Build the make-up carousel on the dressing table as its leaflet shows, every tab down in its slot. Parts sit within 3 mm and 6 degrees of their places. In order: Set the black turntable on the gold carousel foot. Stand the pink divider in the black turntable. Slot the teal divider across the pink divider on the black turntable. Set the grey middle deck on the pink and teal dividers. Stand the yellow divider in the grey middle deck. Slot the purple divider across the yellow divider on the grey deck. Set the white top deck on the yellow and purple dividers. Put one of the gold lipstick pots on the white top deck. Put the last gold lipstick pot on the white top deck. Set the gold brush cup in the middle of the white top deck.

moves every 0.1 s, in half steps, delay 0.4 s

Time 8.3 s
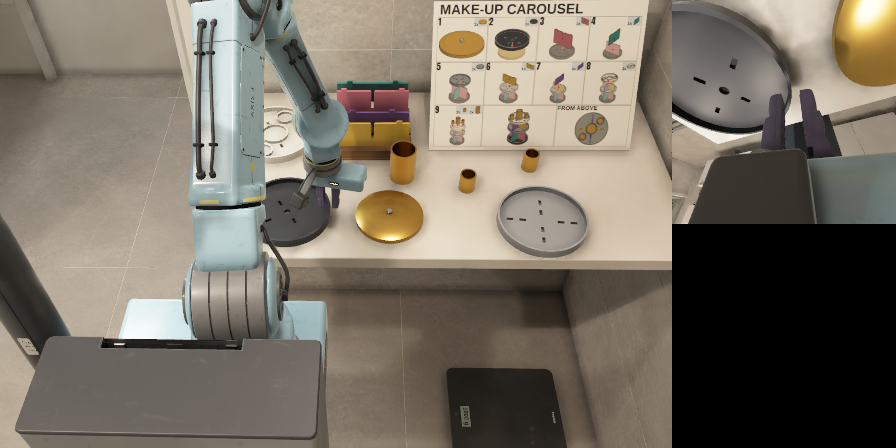C548 R489738476500600500597500477015e464611455

R502532499
R502534499498500501500
R501526502
R503518501
R502508499
hold
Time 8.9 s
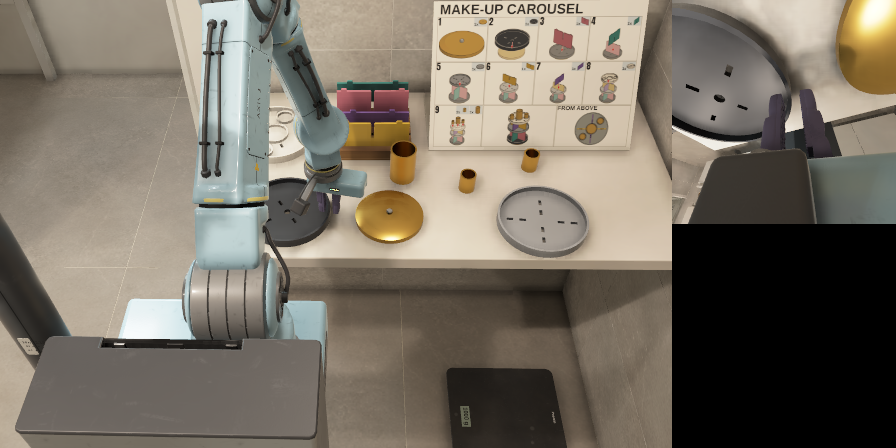C548 R489743475500600500597500477015e467614458

hold
R500500500
R500500500500500500485
hold
hold
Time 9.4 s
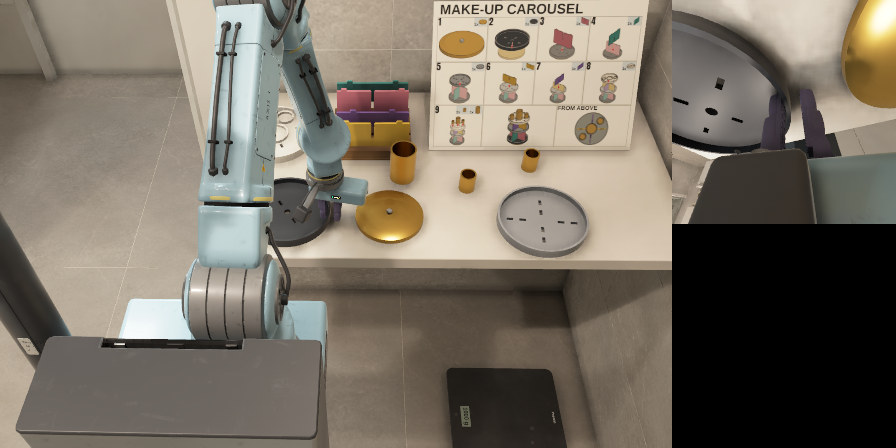C548 R489747475500600500597500477015e471618460

hold
hold
hold
R500498500
R503482501
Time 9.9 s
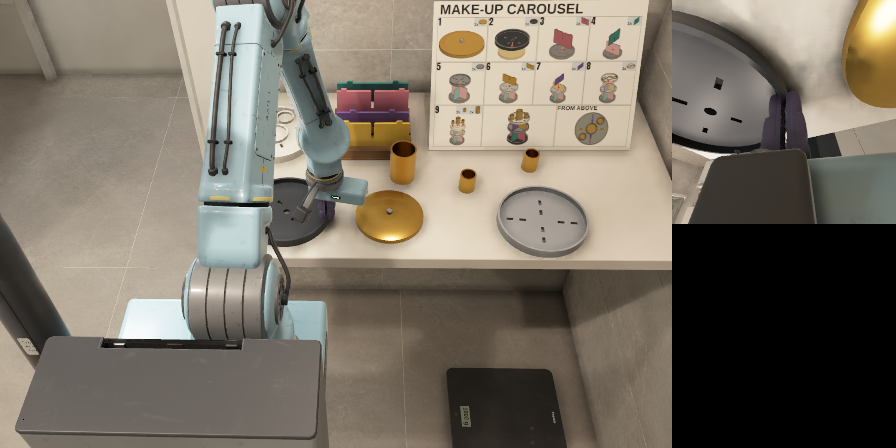C548 R489747475500600500597500477003e470618460

R509466499e473478484
R531454499500502500500
R556452501500504500500
R577460504500506500500
R583474503498506501500
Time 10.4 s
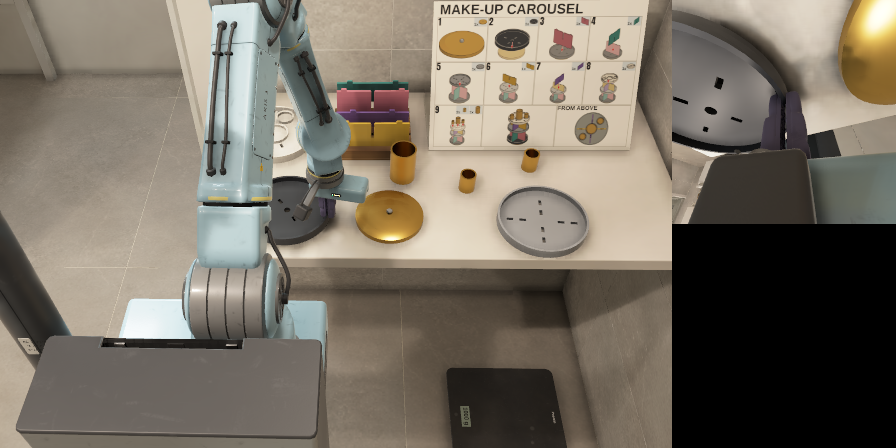C548 R490744476500600500597500477002e469617459

R572486503
R550492500501504502500
R523496499
R507498500
hold
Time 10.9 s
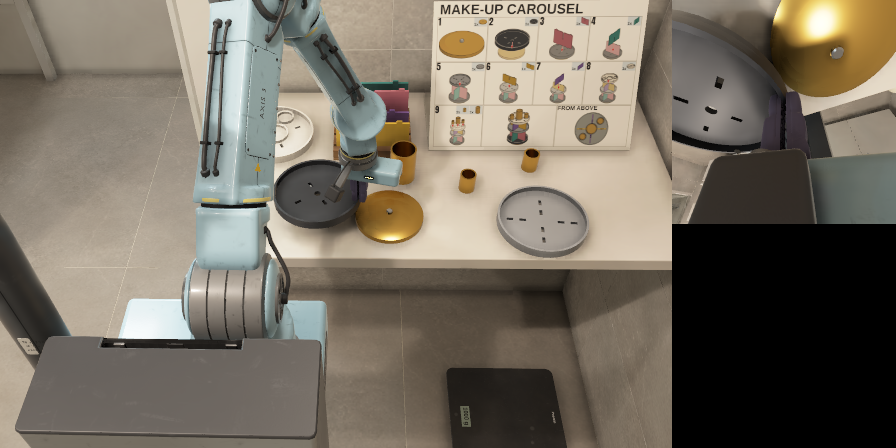C548 R507735476500600499596499474002e471612456

hold
R526500495
R553502489
R578504484
R592504483501500502500e564518499
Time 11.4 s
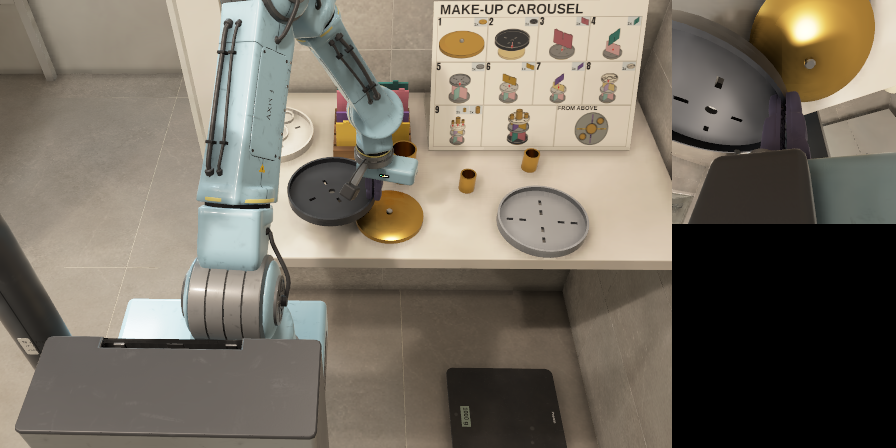C548 R512734476500600499596500472002e475613456

R591508481
R577514483501500502500
R551516490
R526518495
R509516499
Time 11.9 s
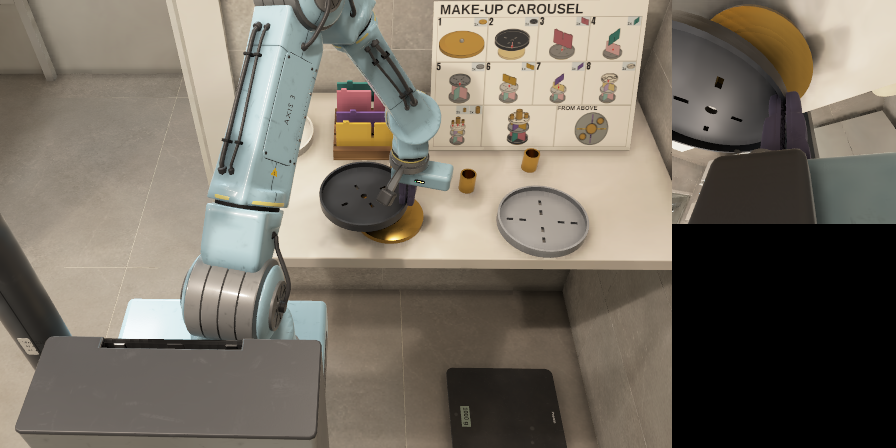C548 R530735473499600499596500472002e486616456

R502514499
R500512500
R498510501
R500508500
R500508500
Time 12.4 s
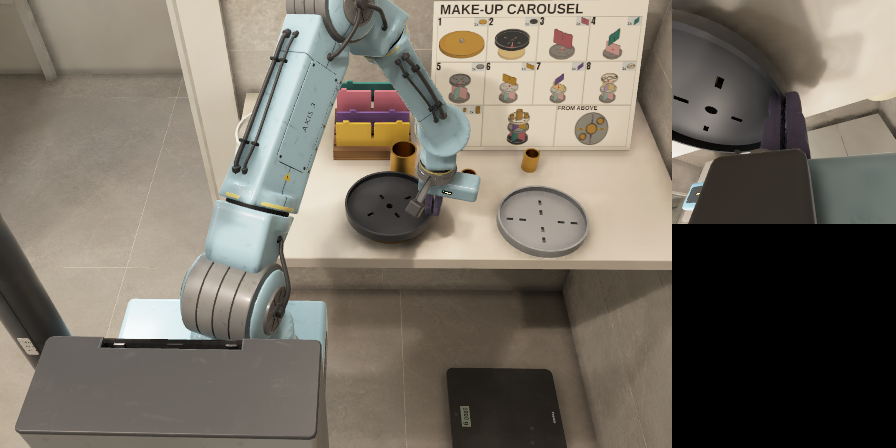C548 R539740471499600500596501472002e496621456

R500506500
hold
hold
R498502501500500500510
R498502501500500500509
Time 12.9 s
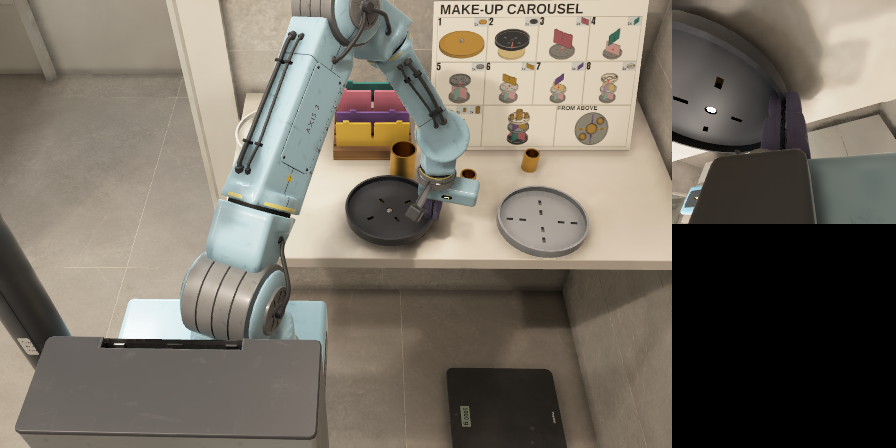C548 R539743471499600500596501472002e498623457

hold
hold
R501496497
R499482498
R497464502500502500500
R492448513500508500500
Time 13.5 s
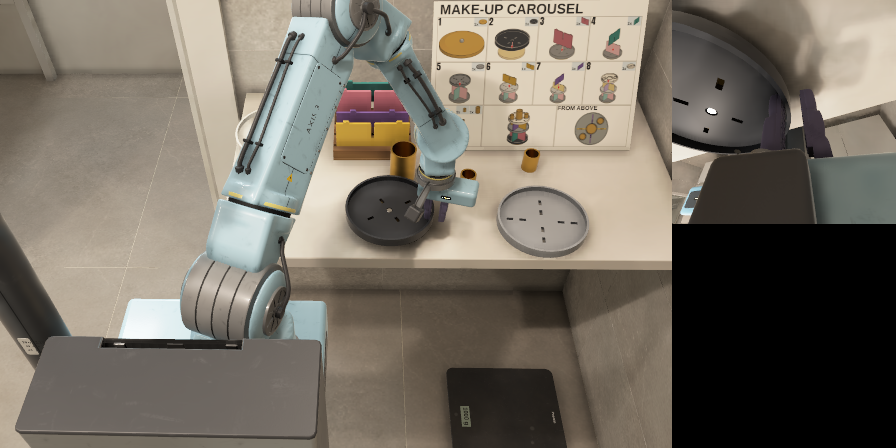C548 R539743471499600500596501472015e498623457

R488440522500516500500
R484444537500526500500
R478454550500532500500
R473464561500536500500e439508524
R471472565500536500500
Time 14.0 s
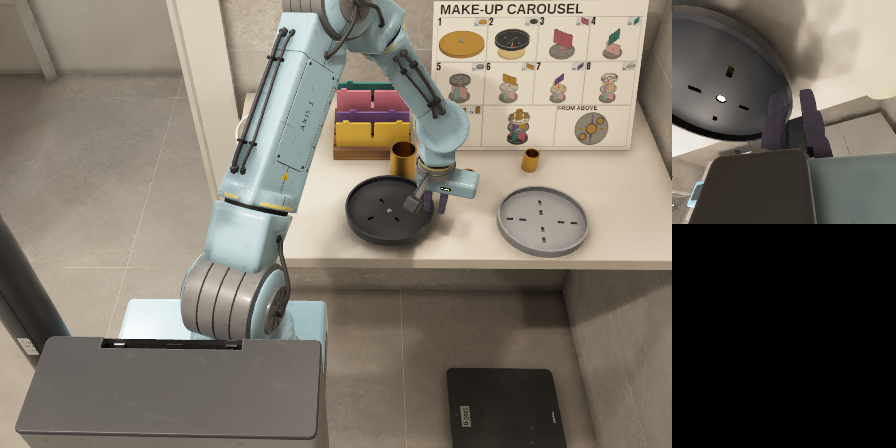C548 R538736472499600500595501470015e494619455

R470480568500536500500
R470482568500536500500
R470486568500536500500
R470488568500536500500
R470490568500534500500
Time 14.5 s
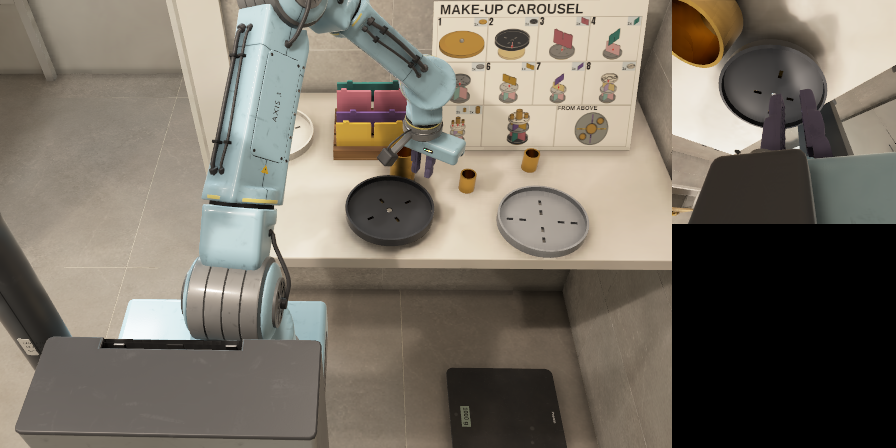C548 R531724487499600500581501441015e476619460

R470490568500534500500
R470492568500536500500
R469492569500536500500
R469492569500536500500e469542525
R469492569500536500500
